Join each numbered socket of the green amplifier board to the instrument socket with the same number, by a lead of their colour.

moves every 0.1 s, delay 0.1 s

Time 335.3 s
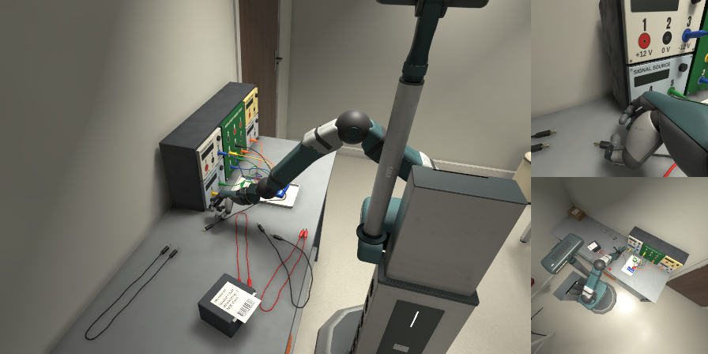C536 R452704473439567459445500583012t518528606i518566608m506544574e561607459

hold
hold
hold
R497505497500499499500
R493511494
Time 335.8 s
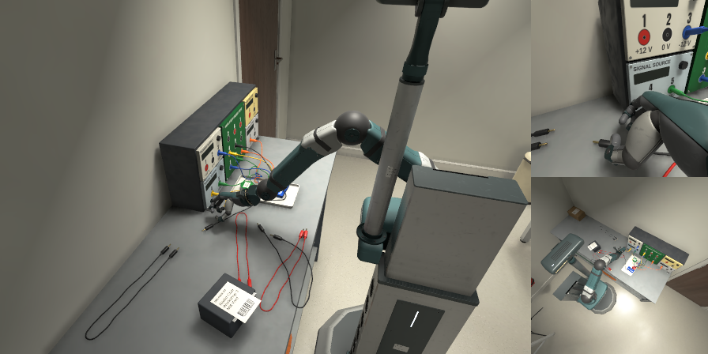C536 R452705473438567459445500583012t518528606i518566608m506544574e561607459

R492515493500498500500
R493516494
R496514496500499500500
R498512498
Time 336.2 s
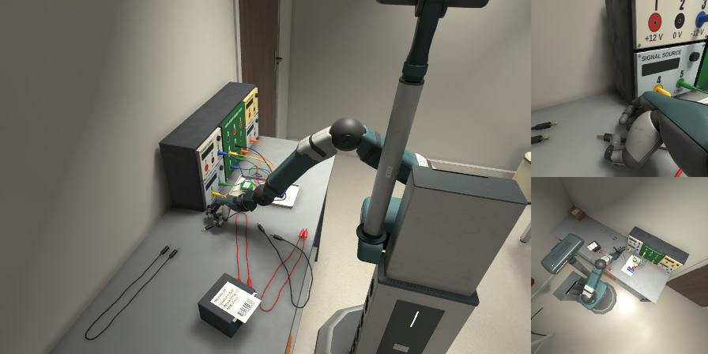C536 R449711470440568458443500582012t518528606i518566608m506544574e558613459

R500512499
R500511500t500505500i500495500
R500507500
R501505500i500495500
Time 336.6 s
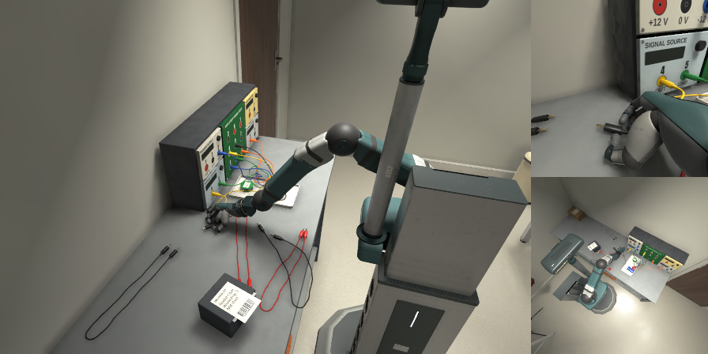C536 R448716470440568458443500582011t518529606i518565608m506544574e556616459

Ri501495500
R501504500500500499500
Rt499502500i500496501
Rt499503500i500495500
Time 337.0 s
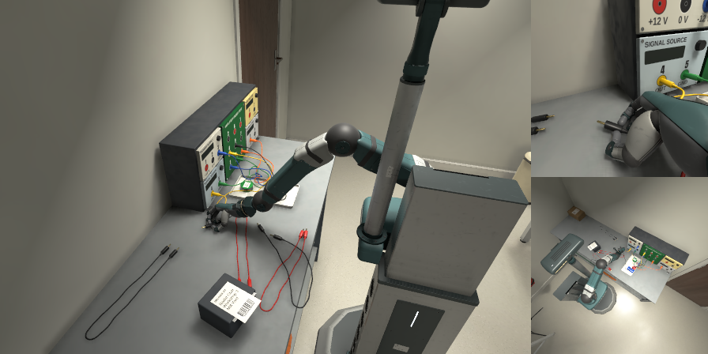C536 R448716470440568458442500582004t519533606i519559608m506544574e555617459

Rt499500499i500499499
Rt500505497i501495497m500500498
R500503499t500509495i501491495m500500497
R501494499t500510495i501490495m500500497
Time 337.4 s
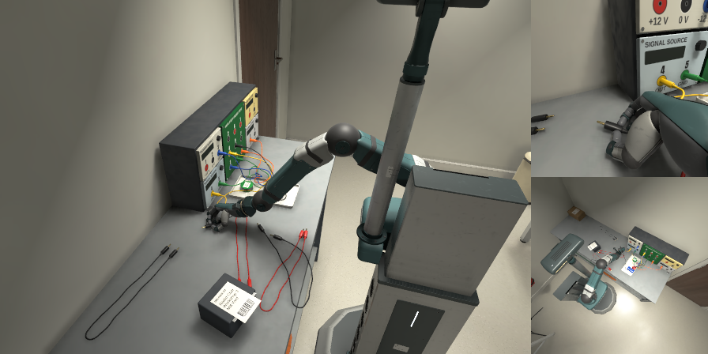C536 R448716470440568458442500582002t518533606i519557607m506544574e555617459

R501483499i502491496m500500497
R501469499t500508496i501492496m500500497
R504459499t500505498i501495498m500500497
R512455499t500504498i501496498m500500497
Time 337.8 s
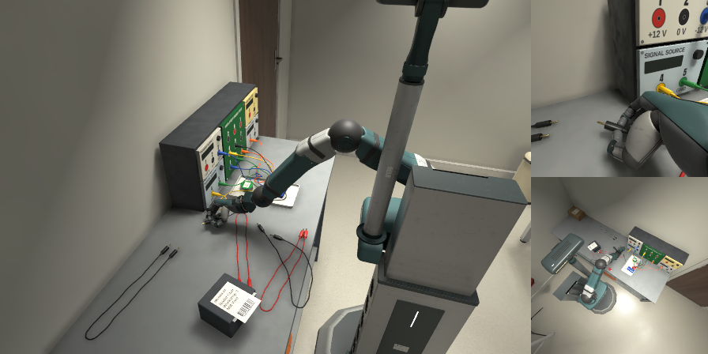C536 R448709470440568458443500582001t518534606i519556607m506544570e558612458

R519453499m500500497
R526452499500501500500i501495498m500500497
R532452499t500505498i501494497m500500497
R535451499t500506497i501493496m500500497
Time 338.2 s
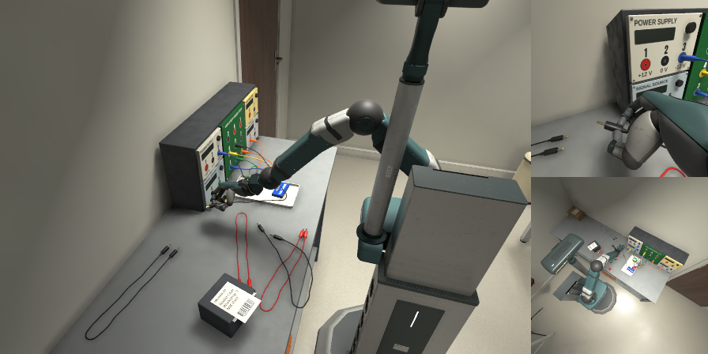C536 R456688470440568458443500582001t518534606i519557608m506544566e570596457

R535451499500501500500t500508497i501492496m500501498
R535451498t501509496i502491495m500501498
R535452498500501499500i502490495
R535452499500501499500
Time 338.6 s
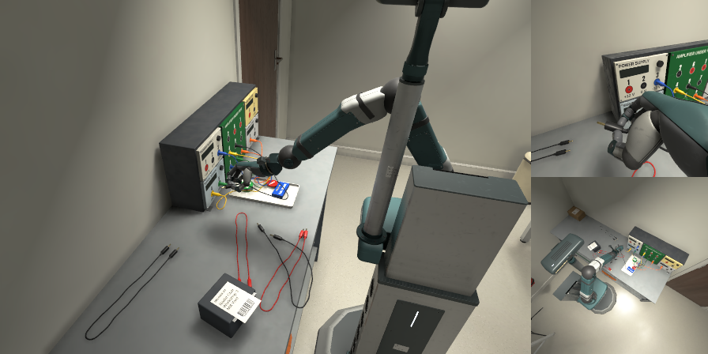C536 R471667470439568460445499583001t517534606i519557608m506545563e590580453

R535451499500501499500t501510495
R534452499499502499500
R533452499496504498500
R530455500490507496500
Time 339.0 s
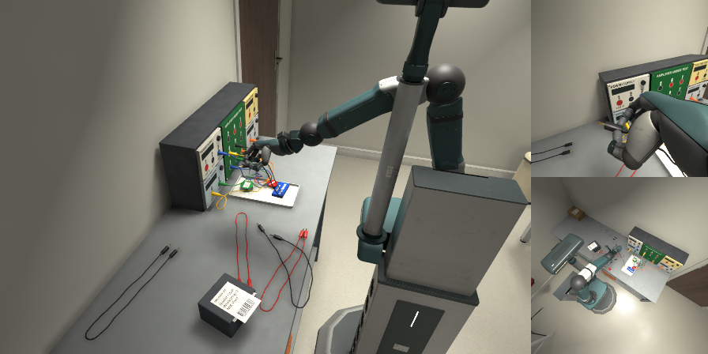C536 R487646469438568461447500585001t518534606i519556608m506545562e612571449

R524461501485511493500
R512476501481513492500
R501491501481515491500
R496499501484512492500
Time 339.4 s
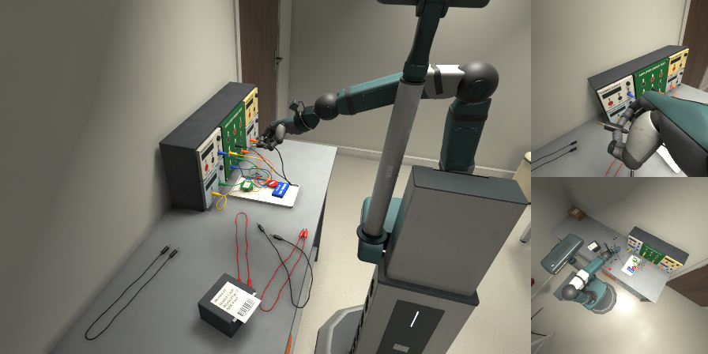C536 R497630469437564456461522589001t518534606i519556608m506545562e626569446

R496501501490508495500t501509496i501492496
R498500500495504498500t502510495i502491495
R500500500t501507497i501493497
Rt501504498i501496498
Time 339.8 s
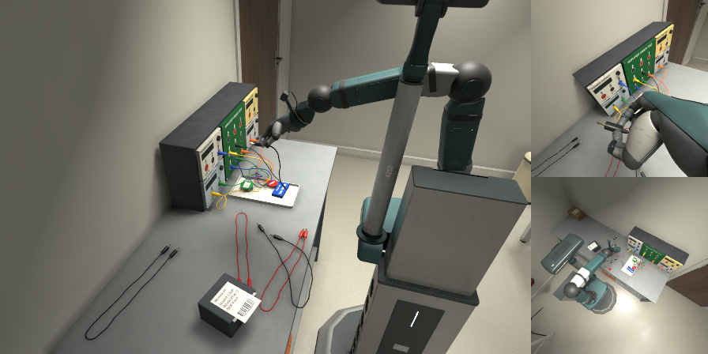C536 R496630469436562454475540588001t518534606i519556608m506545562e623570447

hold
hold
hold
hold
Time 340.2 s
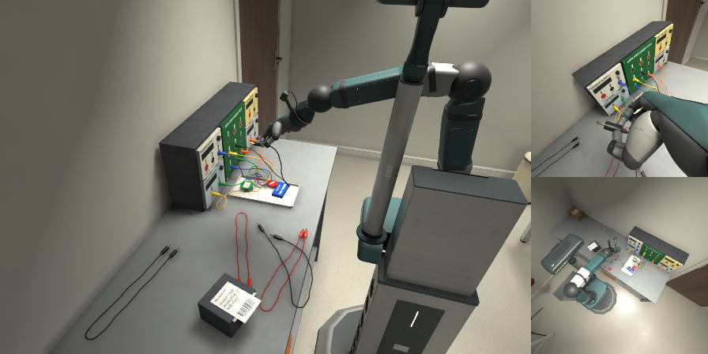C536 R496630470436562454475540588002t518534606i519557608m506545562e623570447

hold
B504500500
B512500500
B522500500
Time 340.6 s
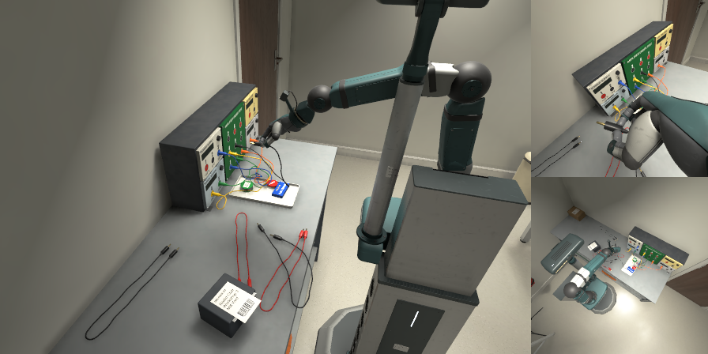C536 R496630470436562454475540588002t518534606i519557608m506545562e623570447

B530500499
B537500499
B544500499
B551500499
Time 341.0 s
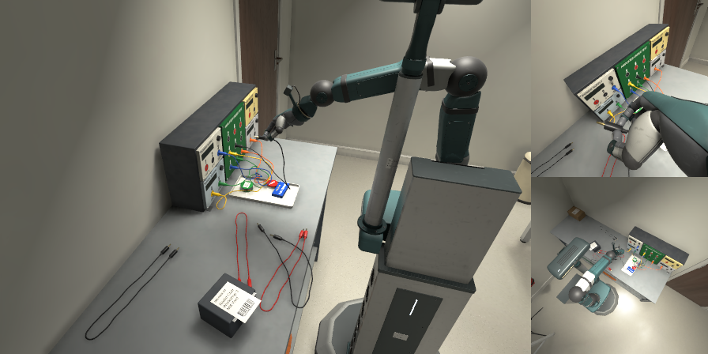C536 R499630482436562454476540588002t518534606i519557608m506545562e626570459

B556500499
B561500499
B565500499
B567500499
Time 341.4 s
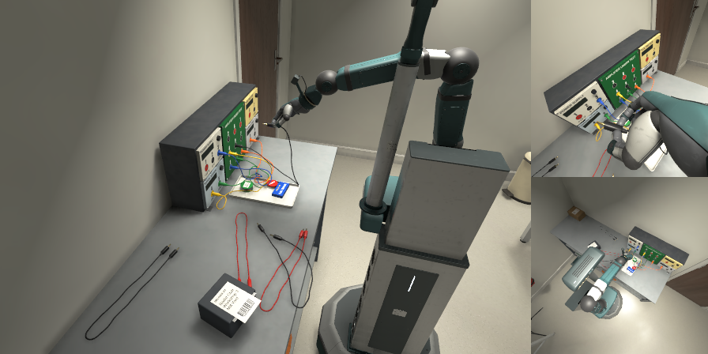C536 R506630506436562454476540588002t518534606i519557608m506545562e633570482

B569500499
B569500499
B569500498
B567500498
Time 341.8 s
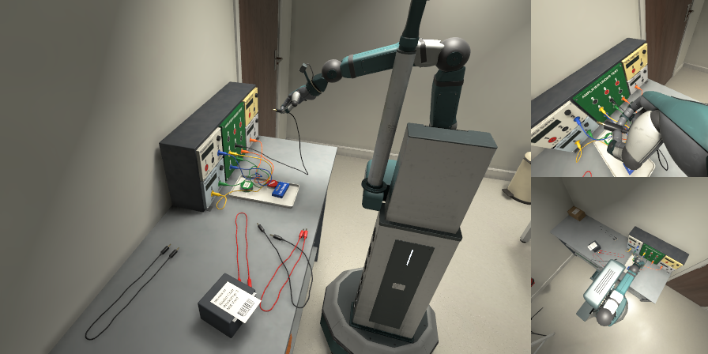C536 R515630535436562455476540588002t518534606i519557608m506545562e642570511

B564500499
B559500499
B555500499
B549500499
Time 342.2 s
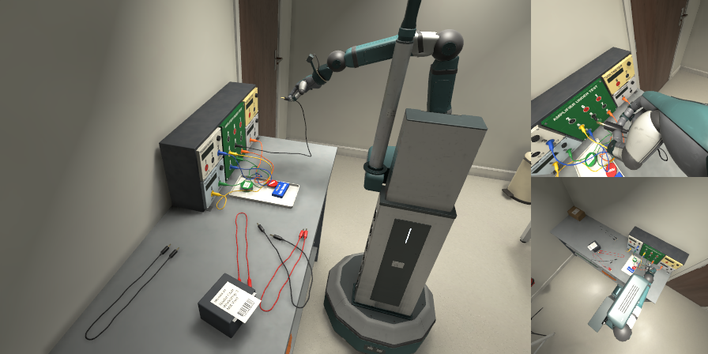C536 R524630563436562455476540589002t518534606i519557608m506545562e651570538

B543500499
B535500499
B527500500
B519500500
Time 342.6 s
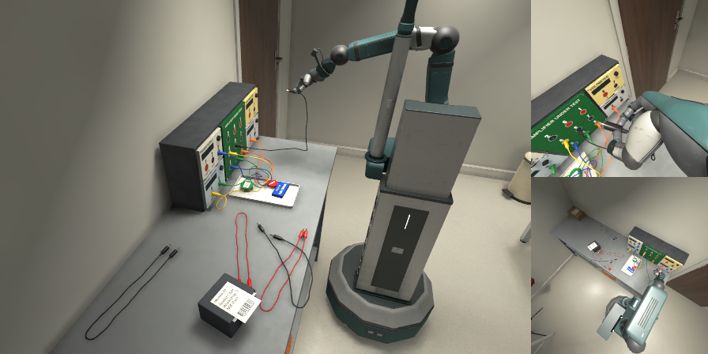C536 R529630582435562455477540589002t518534606i519557608m506545562e656570557

B511500500
hold
hold
hold
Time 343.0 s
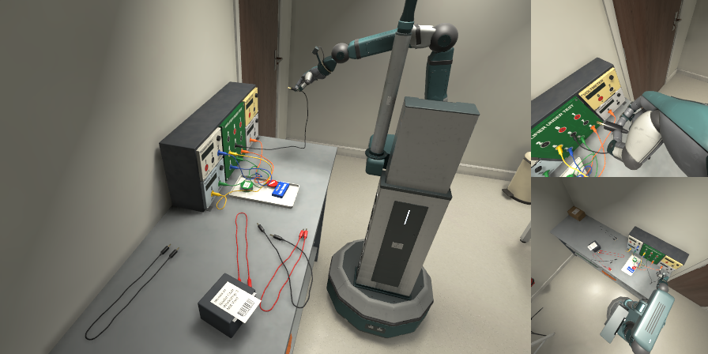C536 R531630587435562455477540589002t518534606i519557608m506545562e658570562

hold
hold
hold
hold
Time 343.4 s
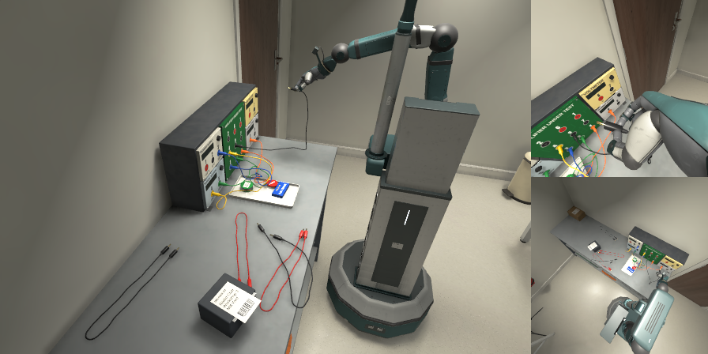C536 R531630587435562455477540589002t518534606i519557608m506545562e658570562

hold
hold
hold
hold
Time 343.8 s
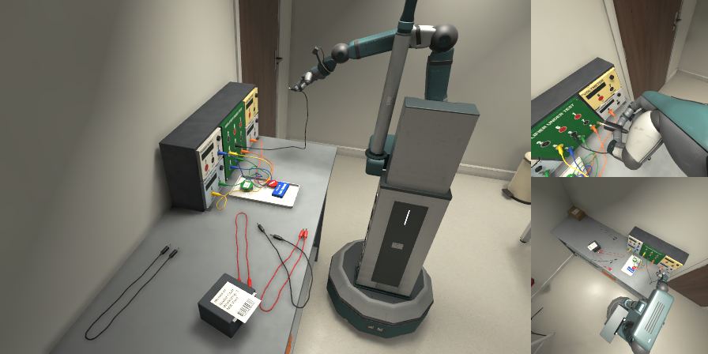C536 R531630587435562455477540589002t518534606i519557608m506545562e658570562

R498508504499502499500
R495517508498504499500
R491527514496506498500
R488536518495508498500
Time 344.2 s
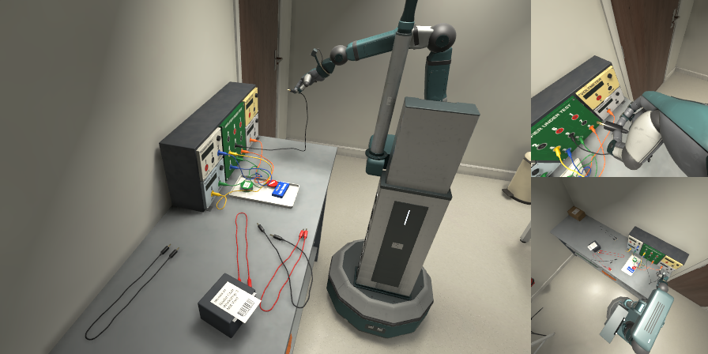C536 R530633588435561456479542588002t518534606i519557608m506545562e655570563

R486543522494509497500
R485547525494510497500
R485548526493511497500i501494497
R485549526493511497500t501505497i501494496
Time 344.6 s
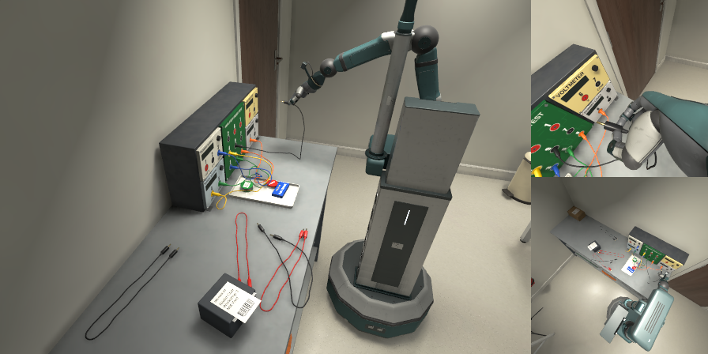C536 R524651597432561459493550586002t518534606i519557608m506545562e642573568

R485549527494510497500t501507497i501493496
R485549526494510497500i501492495
R486548526494511497500t501509496i501491495
R486548526494511497500i502490495
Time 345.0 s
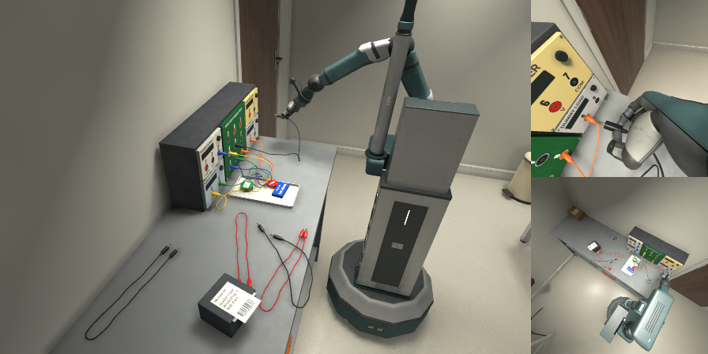C536 R516673608429560464509559580001t518534606i519556608m506545562e625581575

R485546525494510498500
R485544524495509498500
R485535520496507498500t501510495
R483525515498504499500
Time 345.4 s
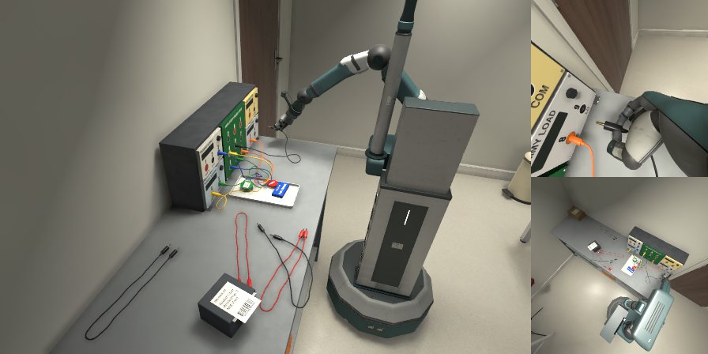C536 R509694619426560469523565572001t518534606i520556608m506545562e610594583

R480517511499502500500
R479512509
R481509508500501500500t501509496i500491495
R484506506t501510495i500490494
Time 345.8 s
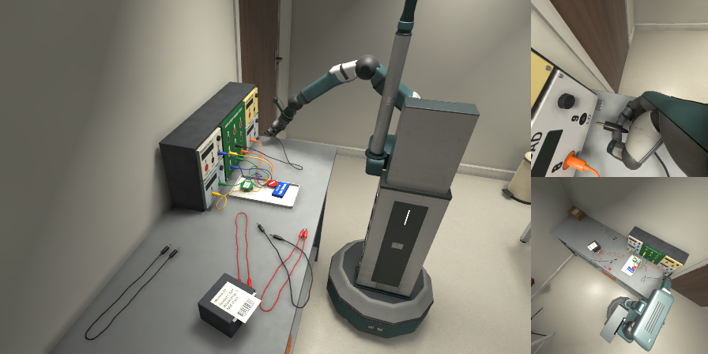C536 R501703624426560471527566570001t518534606i521556608m506545562e602605587

R491503503t501508496i500492495
R497501501t501507497i500493496
Rt501504498i500496497
hold
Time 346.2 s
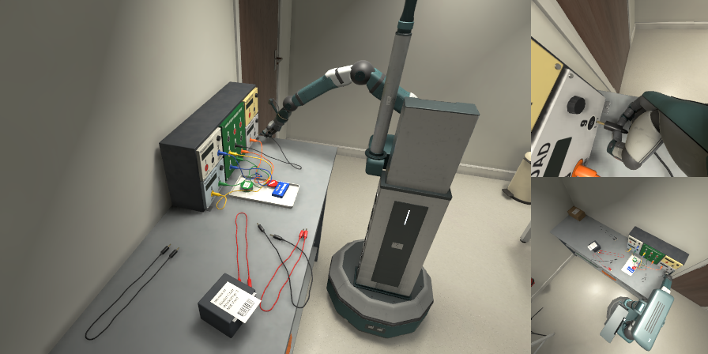C536 R496705626426560471527567569001t518534606i519556608m506545562e599610589

hold
R500499499500498498500i501495498
R500499499500496495500
R499500500500495494500
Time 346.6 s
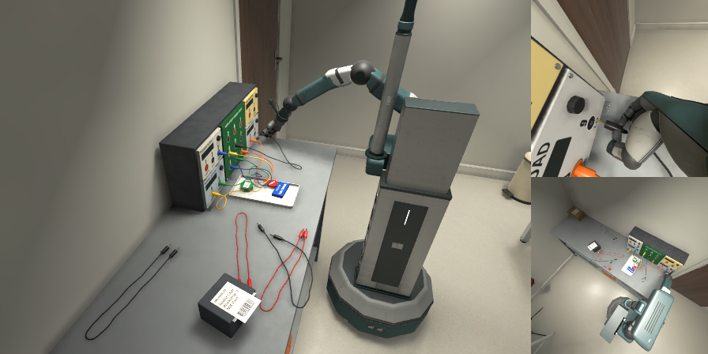C536 R496705626427561470527566570002t519534606i519557608m506545562e599610589

R498500501500495494500
R496500501500496496500
R494500501
R493500502
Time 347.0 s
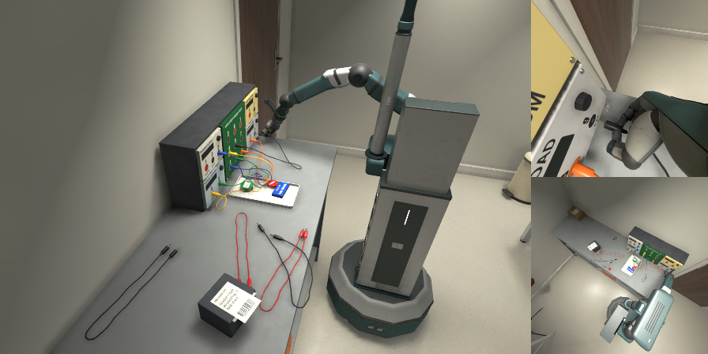C536 R495705626434567466528564572002t519534606i519557608m506545562e597613589

R494500502
hold
R499500500
hold
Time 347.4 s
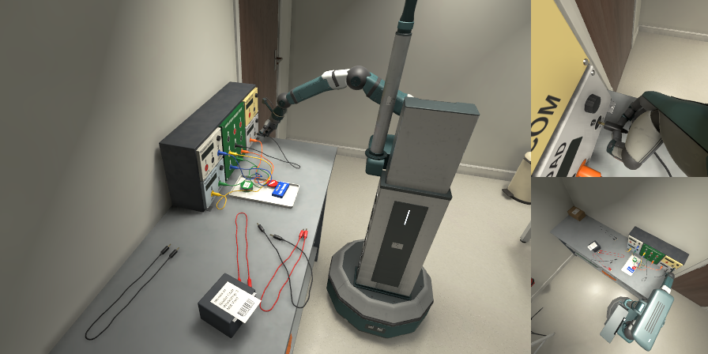C536 R493705626434567465527564572002t519534606i519557608m506545562e596615590

R500500500
Rt500505498i501494497
R497500501t500507497i501492496
R494500502
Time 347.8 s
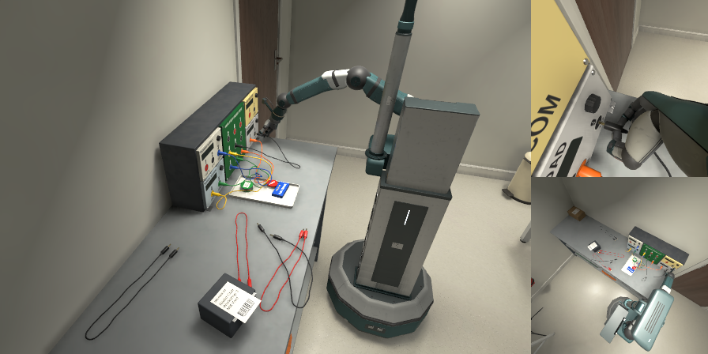C536 R493705626434567465527564572002t519534606i519557608m506545562e596616590

R493500502t501508497
R493499502t502510496i502490495
R495499501t502511495i502489494
Rt503513494i503487493
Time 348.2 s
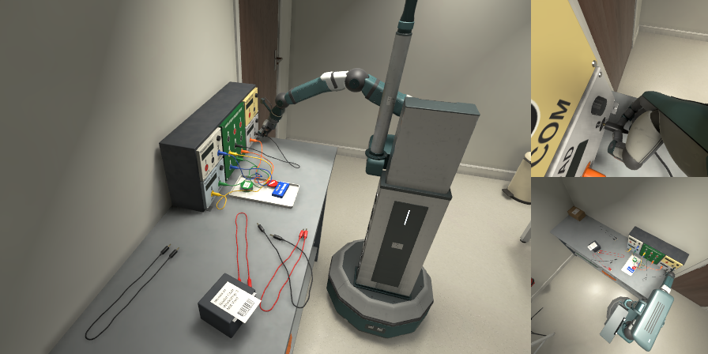C536 R491705627434567465527564572001t517534606i519556608m506545562e595618590

Rt503515492i503486491
Rt503516491i503485490
hold
Rt503515492i503486491
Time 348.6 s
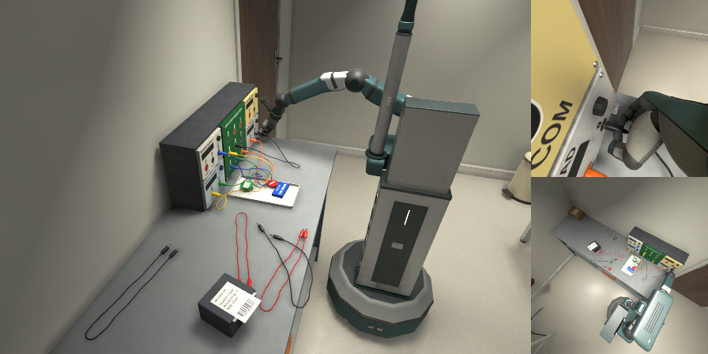C536 R491705627434567465527564572001t517535606i519556608m506545562e595618590

Rt502511495i502489494
Rt501504498i501496498
Rt500499500i500501500
Rt500497500i497503499
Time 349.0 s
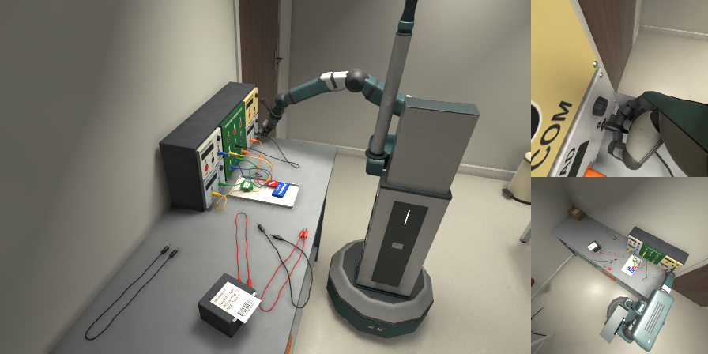C536 R491705627434567465528564572001t517534606i522557608m506545562e595618590

Rt500494500i498505499
Rt500493502i498507500m500499505
Rt500496501m500498507
Rt501500500i499503500m500498508
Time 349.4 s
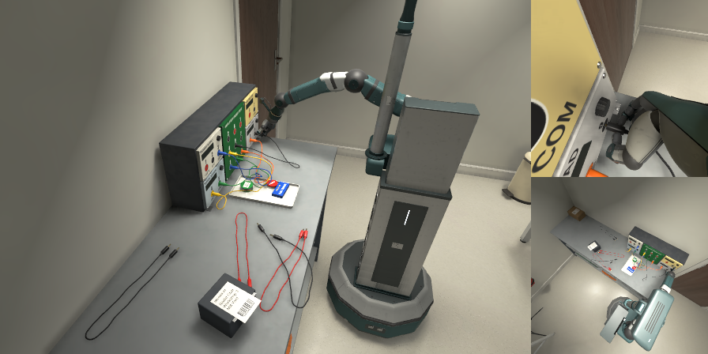C536 R490705627434567465527564572009t517529606i519562607m506545563e594619590

Rm500500506
R503500499m500501505
R507500498t500501500
R509499497m500500502
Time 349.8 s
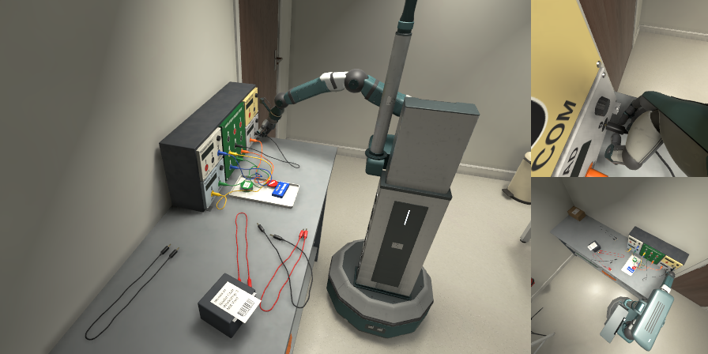C536 R490705627434567465527564572010t518529606i518565608m506543572e595618590

R510499497m500500501
R509500497
R506500498
hold
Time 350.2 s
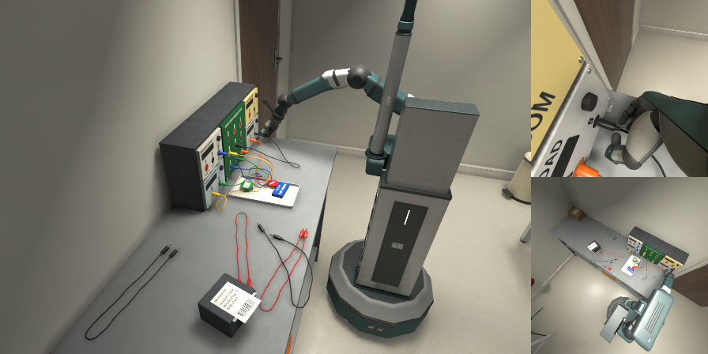C536 R494705626434567465527564572010t517529606i518565608m506544574e597614589

R501500500
Rt500505500i500495500
hold
Ri500495500
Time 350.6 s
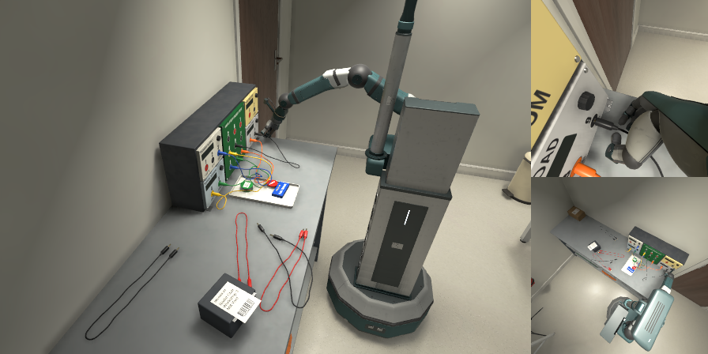C536 R495705626434567465527564572007t517531607i518563608m506544574e597613589

Ri501495500
Rt500501500i501495500
Rt500501500i501495500
Rt500502500i500495500
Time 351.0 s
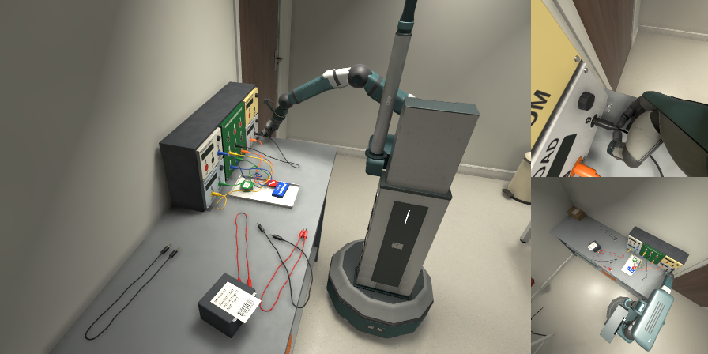C536 R495705626434567465527564572000t518535607i519557608m506544574e597613589

Rt500503500i500495500
Rt500503500
Rt500501500i500500499
Rt501503498i501496498m500500499
Rt501507495i502492495m500500497
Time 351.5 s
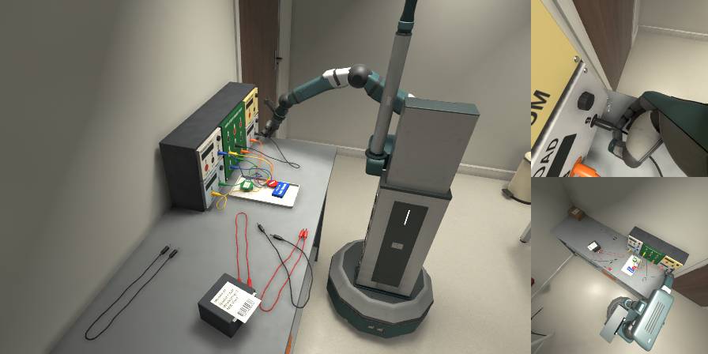C536 R495705626434567465527564572000t517536607i519554608m506544574e597613589

Rt501510494i502488494
R499500501t501510494m500500497
R497500501i501490494m500500497
R495499501t501511494i501489493m500500497
